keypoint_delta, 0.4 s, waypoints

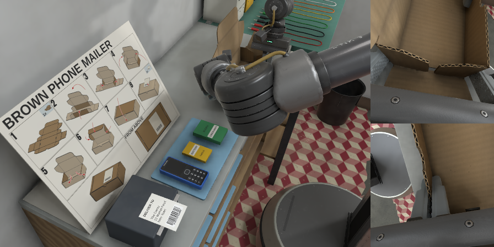R 277 648 914, -8 96 -25, -89 5 45, 3. L 172 655 824, 38 64 66, 88 -4 -47, 110. Base. Camera 1524, 2 70 72, 100 -2 0

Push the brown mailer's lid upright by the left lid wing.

R499500499497501502505500498 L501501501492500503511500494 B500500500
